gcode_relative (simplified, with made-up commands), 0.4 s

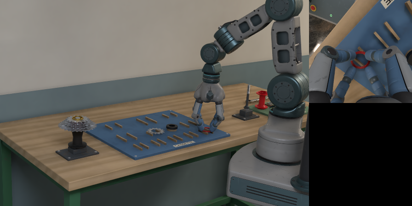R 364 -181 27, 0 0 -100, 92 -40 0, 34, tips 0 -26 157, 26 0 157, 0 27 157, -27 0 157. Base. Camera -258 1447 605, 44 -85 -28, -88 -47 5

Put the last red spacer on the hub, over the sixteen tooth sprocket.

G91 G1 X0.0 Y0.0 Z0.0 A0.0 B0.0 C0.0 S25.3
M100 (thumb) 0.0 4.7 -0.3
M100 (index) -3.9 0.0 0.0
M100 (middle) 0.0 -3.9 0.0
M100 (ring) 4.2 0.0 0.1
